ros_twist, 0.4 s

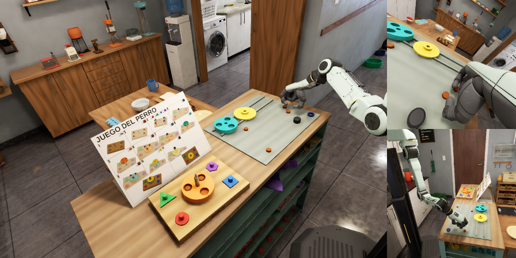R 423 -396 943, 6 11 -99, 88 -47 0, 16, tips 22 32 128, 23 81 131, 8 52 89, -14 48 80. Base. Camera 388 665 1590, 42 -69 -59, -89 -43 -13

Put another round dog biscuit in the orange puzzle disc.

twist: {linear: {x: 0.019, y: 0.006, z: -0.050}, angular: {x: 0.00, y: 0.00, z: 0.00}}
gripper: {position: 0.012}
thumb: {thumb_x: 0.000, thumb_y: 0.007, thumb_z: -0.001}
index: {index_x: 0.001, index_y: -0.008, index_z: -0.001}
middle: {middle_x: 0.000, middle_y: 0.000, middle_z: -0.004}
ring: {ring_x: 0.000, ring_y: 0.000, ring_z: -0.004}
cmd_vel: {linear: {x: 0.000, y: 0.000}, angular: {z: 0.000}}
